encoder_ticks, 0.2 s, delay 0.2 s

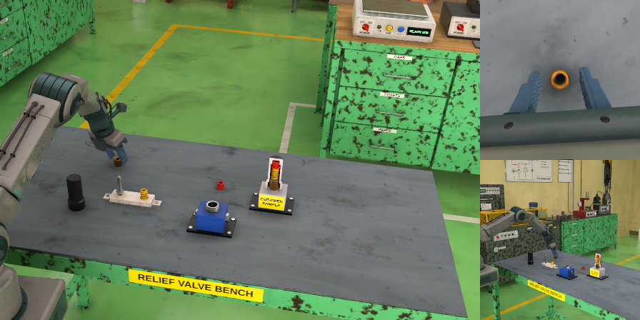R joints 12 60 16 66 -37 39 -131, 786 -80 31, 33 -19 -93, -48 -88 0, 46. Torso joints 549. Camera -742 -532 955, 86 4 -51, 7 -100 5
2179,2735,2227,2799,1627,2492,556,46,549

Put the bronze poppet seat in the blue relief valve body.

2179,2735,2227,2798,1627,2493,556,0,549
